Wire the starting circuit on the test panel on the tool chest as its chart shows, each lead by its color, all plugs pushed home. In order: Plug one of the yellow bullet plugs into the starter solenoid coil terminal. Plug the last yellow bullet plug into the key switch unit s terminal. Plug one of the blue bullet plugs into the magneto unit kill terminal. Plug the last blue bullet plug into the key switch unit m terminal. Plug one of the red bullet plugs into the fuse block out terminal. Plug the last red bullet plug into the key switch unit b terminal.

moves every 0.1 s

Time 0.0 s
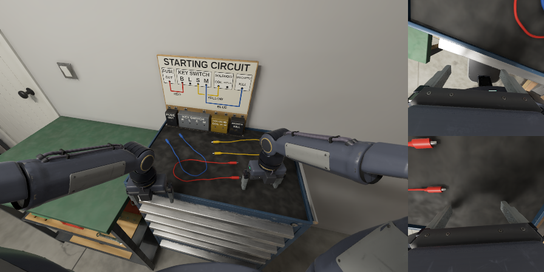C541 R553639337500600500600500505110e578540275 L457639323500600500600500505110e424538265 E497541

R500499499 L500499499
E510501
E535504
E567509
E591512
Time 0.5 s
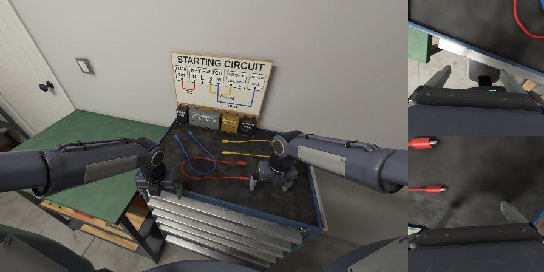C542 R564638331500600500600500494110e582540266 L468638327500600500600500494110e429538273 E504542

E596513
E579510
hold
hold
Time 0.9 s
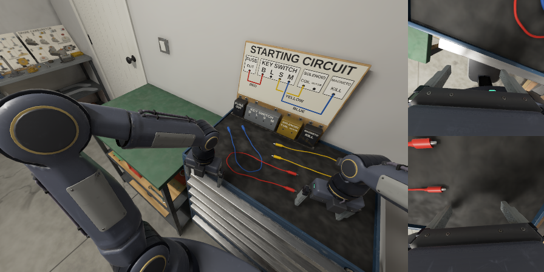C545 R594637303500600500592500460110e589539236 L503637333500600500592500460110e447537296 E524545

hold
hold
hold
hold
hold
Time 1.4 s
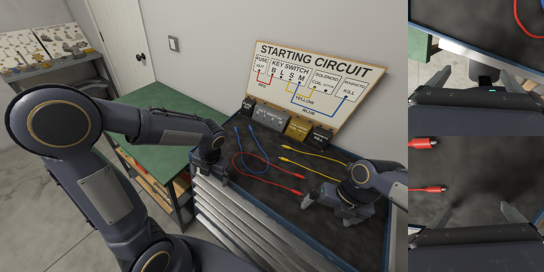C545 R596637301500600500590500457110e589539234 L505637333500600500590500457110e449537298 E525545

R495487501503500499500 L499487500
R489474503506500497500 L499473501500499500500
R484461505511500495500 L497467505502491499500
R483455507514500493500 L494467512503482499460
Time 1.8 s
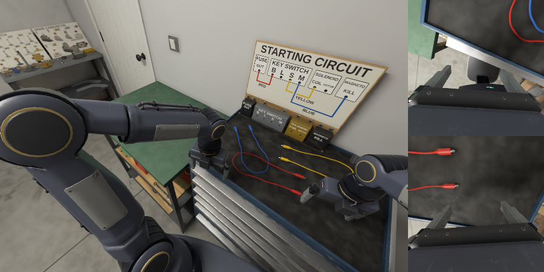C545 R592626303505599511590500457110e585537226 L505627335501600502594500465110e446536294 E525545

R482453507515500493500 L491473521504473499460
R483456506514499493500 L489479529505467499460
R486462505511499495500 L488486533506464500500
R489471504508500497500 L488491532506462501500
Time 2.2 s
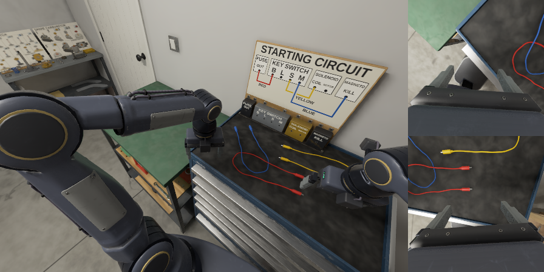C545 R586610305513595528591500458110e580537212 L501619345500600508600500506097e444536293 E525545

R493483503 L488495532506461502460
L488496531506462502460
L488497530506462503460
L489497529506462504460
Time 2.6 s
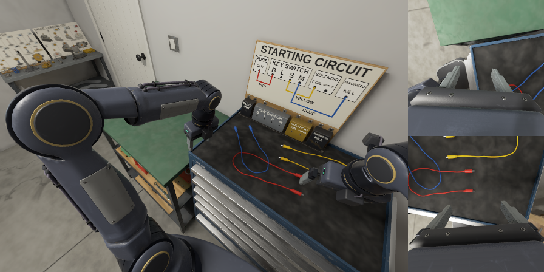C545 R584606306514594531591500458110e579538211 L495618360489599513577500564070e449537297 E525545

L488497529505461505460
L488497529504462505500
L488497530503462505500
L487496533503462506500
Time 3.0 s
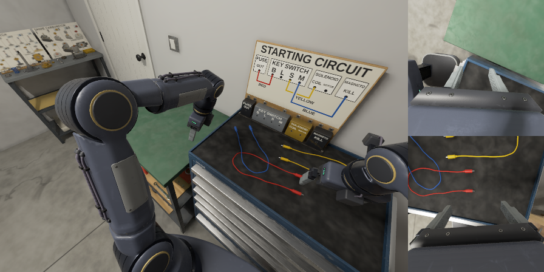C545 R584606306514594531591500458110e579538211 L490616373475597507531501595050e458539306 E525545

L486496535502463506471
L486496534501466506500
L487497531501473505500
L490498525500481503500
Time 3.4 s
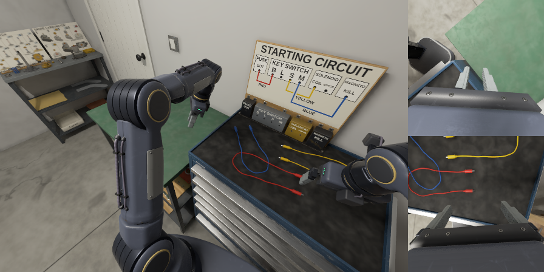C545 R584606306514594531591500458110e579538210 L485615387467594495487500599028e470545319 E525545

L494498514500490502500
hold
hold
hold
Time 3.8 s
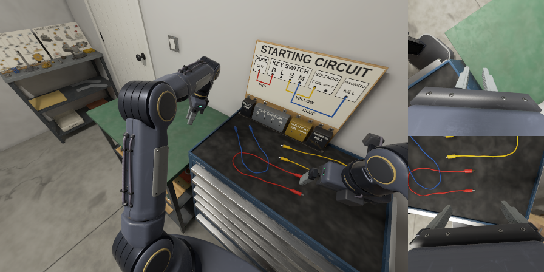C545 R584606306514594531591500458110e579538210 L484615390466594493481500598028e472548323 E525545

hold
hold
hold
L499499499
R500499498
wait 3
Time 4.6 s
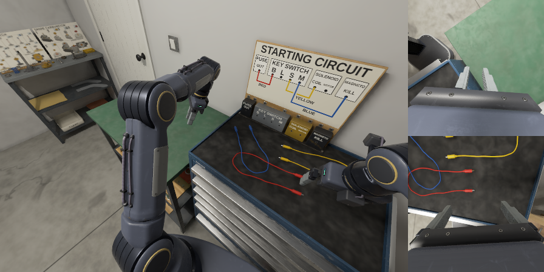C545 R584606306514594531591500458110e579538210 L484615390466594493481500598028e472548323 E525545

B500500497
R499499499 B498500490
B496501479
B495502467
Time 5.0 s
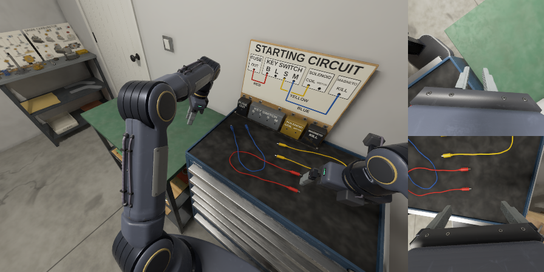C545 R584606305514594531591500458110e579538210 L484615390466594493481500598028e472548322 E525545

L499498498 B493502456
L500499499 B492502447
B491502438
B489503431
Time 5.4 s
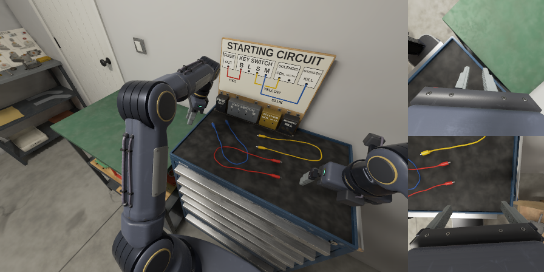C545 R584606305514594531591500458110e579538210 L484615390466594493481500598028e472548323 E525545

B488504425
B488504421
B488504418
B487504417
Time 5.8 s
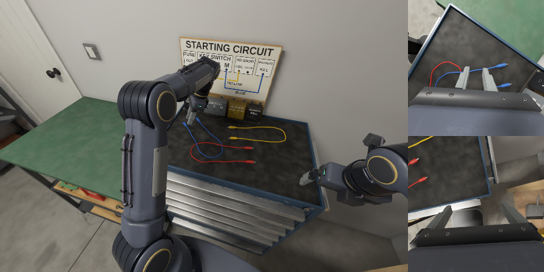C545 R584606305514594531591500458110e580538213 L484615390466594493481500598028e470548322 E525545

B487503421
B488503423
B489503427
R499500500500500499500 B490503434
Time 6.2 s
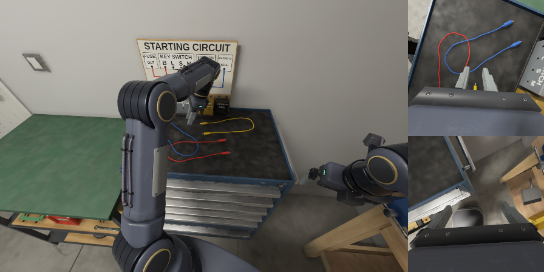C545 R584606306514594531591501458110e579538210 L484615390466594493481500598028e472548323 E525545

B491503443
B492502451
B494501463
B496501473
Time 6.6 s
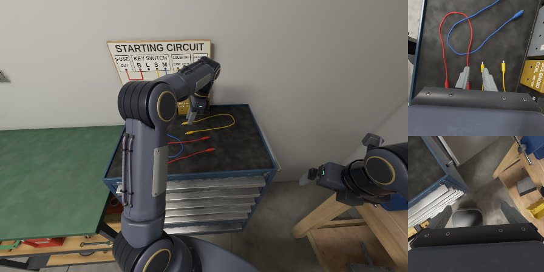C545 R584606306515594531591500458110e579538211 L484615390466594493481500598028e472548323 E525545

R500499499 B498501485
hold
hold
hold
hold
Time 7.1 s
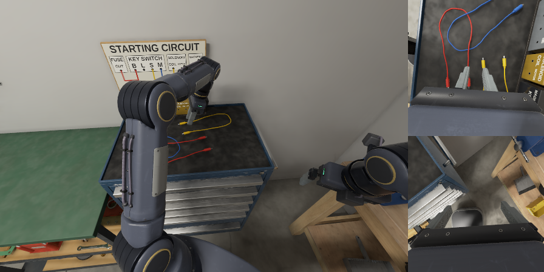C545 R584606306515594531591500458110e579538210 L484615390466594493481500598028e472548323 E525545

L495500509
L490501521
L486504531
L485507535
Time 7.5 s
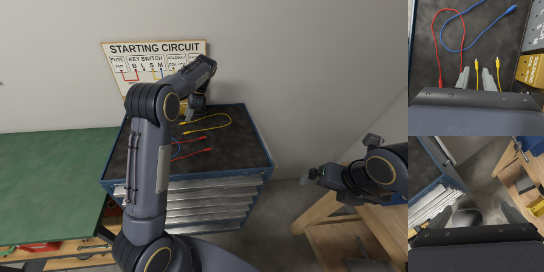C545 R584606306515594531591500458110e579538210 L481615397466594493481500598028e474552328 E525545

L485511534501501500500
L486514531
L489515524
L492514518
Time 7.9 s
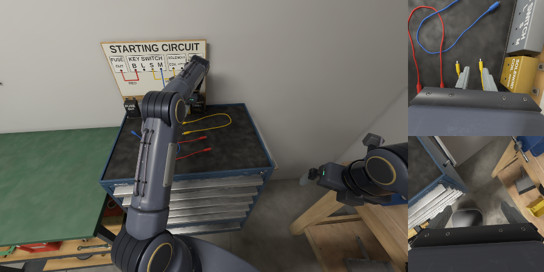C545 R584606305515594531591500458110e579538210 L475621411466594494482500598028e475563338 E525545

L496508509
L498503502
hold
hold
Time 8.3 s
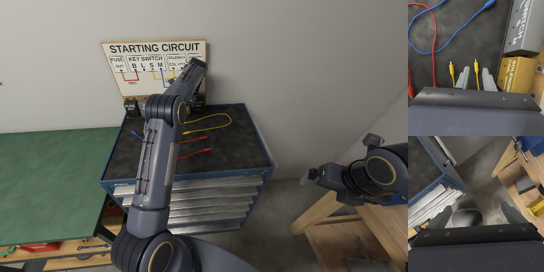C545 R584606305515594531591500458110e579538210 L474624413466594494482500598028e475566340 E525545

hold
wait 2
L501498499
hold
L500499499
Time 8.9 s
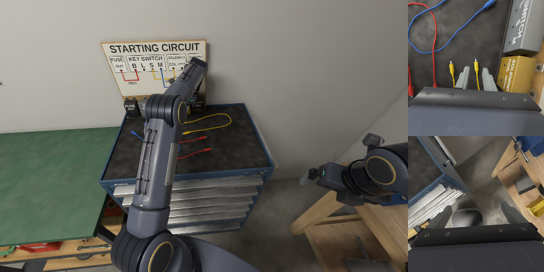C545 R584606305515594531591500458110e579538210 L474623413466594494482500598028e476566340 E525545

hold
hold
L497513499
L496526500500500499500
L496532500
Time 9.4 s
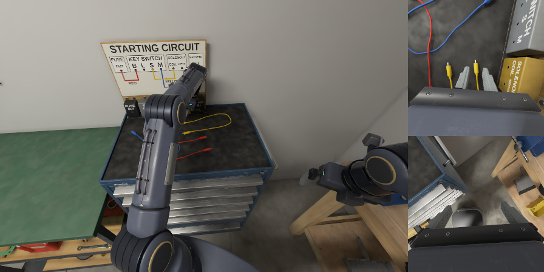C545 R584606305515594531591500458110e579538210 L473629413466594494482500598028e475566341 E525545

L497528500
L498522499
L499516499
L500509499500500500500
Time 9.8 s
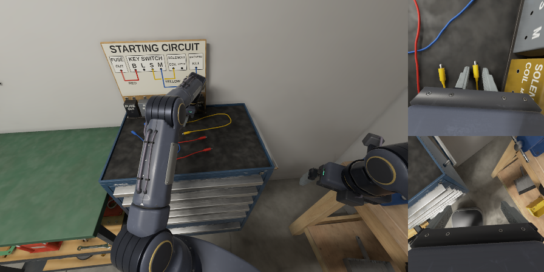C545 R584606305515594531591500458110e579538210 L473639414467594494482500598028e475568342 E525545

hold
hold
L500502499500500500472
hold
hold
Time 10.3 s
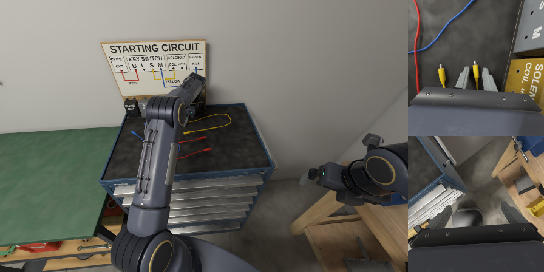C545 R584606306515594531591500458110e579538210 L473639414467594494482500598028e475568342 E525545

hold
hold
hold
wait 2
L499493499500503500500
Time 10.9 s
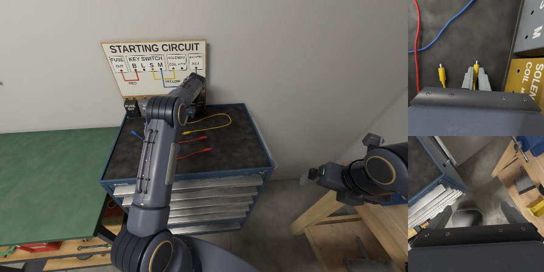C545 R584606306515594531591500458110e579538210 L473639414467594494482500598011e475568342 E525545

L499484499500508500500
L499480499500517500500
L500483499500525500500
L500485498500532500500
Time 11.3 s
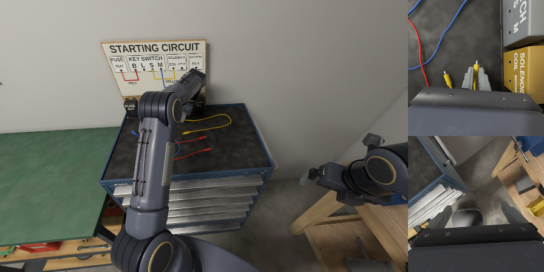C545 R584606305515594531591500458110e579538210 L472632414466594503510500599010e473563338 E525545

L500485498500537500500
L499486498500538500500
L499487498500538499500
L498488497500539499500e472483481
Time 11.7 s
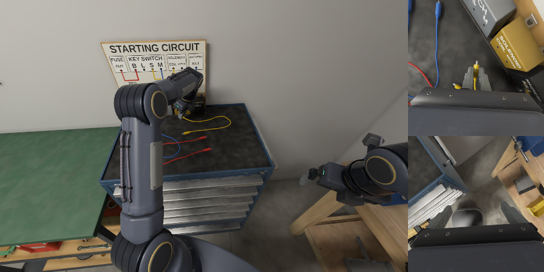C545 R584606305515594531591500458110e579538210 L472627413473594521562500579010e466553330 E525545

L498488496500540499500
L498491493500539500500
L497494491500538500500
L497501494500535500500
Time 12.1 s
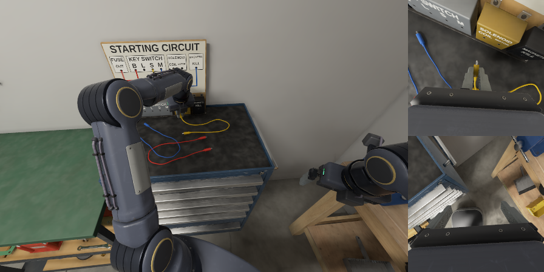C545 R584606306515594531591500458110e579538210 L471624411489594532594500534010e454548322 E525545

L497507499500530499500
L497513506500520500500
L497515509500510500500
L499510506500504500500
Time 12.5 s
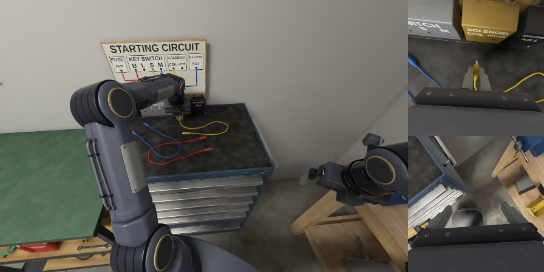C545 R584606306515594531591500458110e579538210 L470629413497594533599500510010e450549322 E525545

hold
hold
hold
L497499507
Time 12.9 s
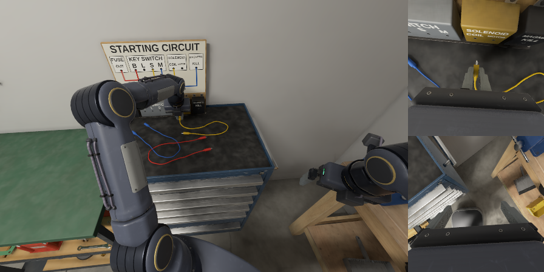C545 R584606306515594531591500458110e579538210 L470630414497594534600500509010e449549323 E525545

L495499514
L494500517
L495499517501500500500
L495499515
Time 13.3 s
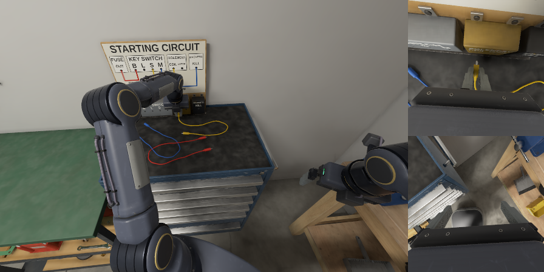C545 R584606306515594531591500458110e579538210 L468630421497594534600500509010e450553328 E525545

L496499512
L498499510
L499499508
L499499507
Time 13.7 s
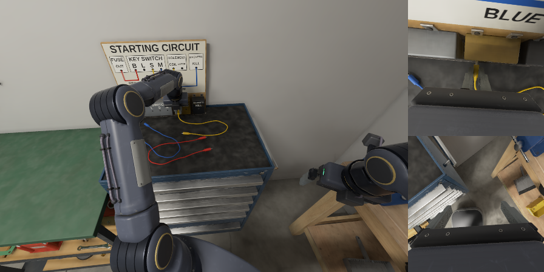C545 R584606306515594531591500458110e579538210 L467630425497594534600499509010e451556331 E525545

L498499508
L498499510
L498499511
L498500510
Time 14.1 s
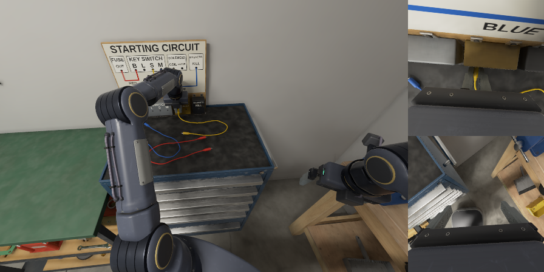C545 R584606306515594531591500458110e579538211 L467630428497595532600500509010e452559334 E525545

hold
hold
hold
L499499502
L499499498
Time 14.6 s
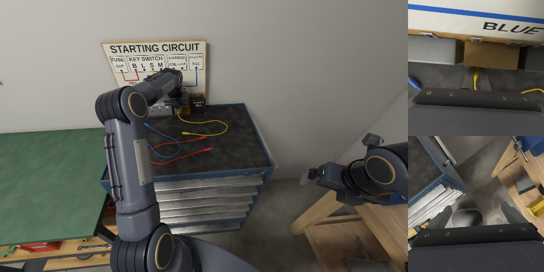C545 R584606306515594531591500458110e579538211 L467630428497594533600500509010e452558334 E525545

hold
L499499498
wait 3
L500499498500500500517
hold
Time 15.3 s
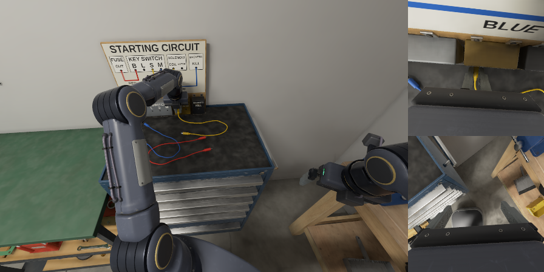C545 R584606305515594531591500458110e579538210 L467630427497594534600499509010e451557332 E525545

hold
hold
L500497498
L501487493
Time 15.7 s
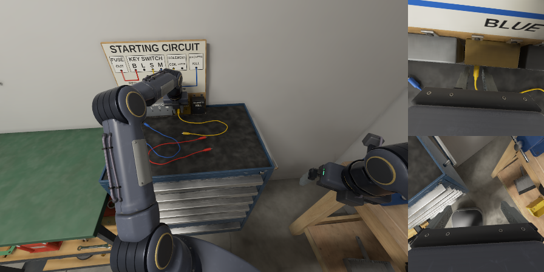C545 R584606305515594531591500458110e579538210 L467630427497594534600499509027e451557332 E525545

L502476488500498500500
L504472482500491500500
L505477480500482501500
L508483476500472501500
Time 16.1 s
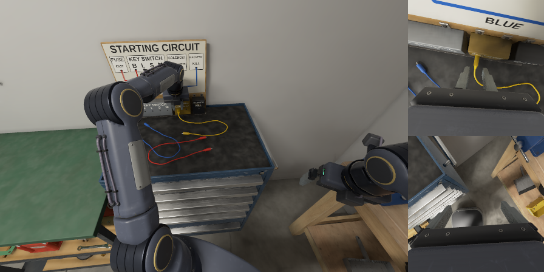C545 R584606306515594531591500458110e579538210 L468620421493594534598500522027e453551326 E525545

L510488474500465500500
L511493473500462500500
L510498473500461500500
L511504473500461500500e516500501
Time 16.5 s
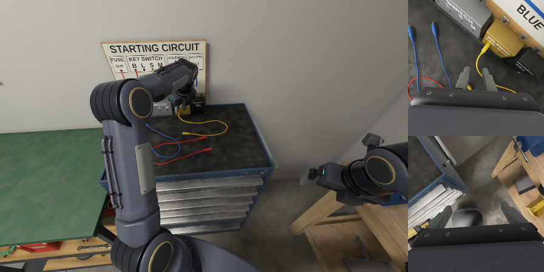C545 R584606306515594531591500458110e579538210 L472617410477594525573500569027e461548322 E525545

L511507474500461500500
L510511475500462500500
L510515476500464500500
L508517479500473500500
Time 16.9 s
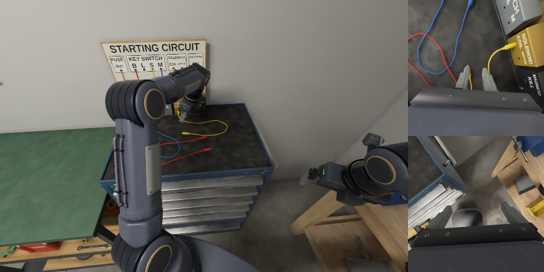C545 R584606306515594531591500458110e579538210 L477622400467594510527499596027e467548324 E525545

L506517482499481500500
L504510489500490500500
L501503496500497500500
L500500498
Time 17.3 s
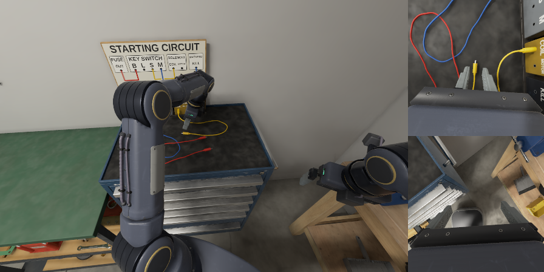C545 R584606306515594531591500458110e579538210 L479626395466594503509500600027e469549324 E525545

hold
L500501499
L499510499
L499521499
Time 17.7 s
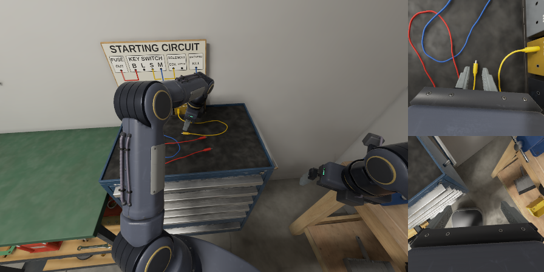C545 R584606306515594531591500458110e579538210 L479629395466594503510500600027e469549325 E525545

L499524499500499499500
L499522499
L499516499
L499513498
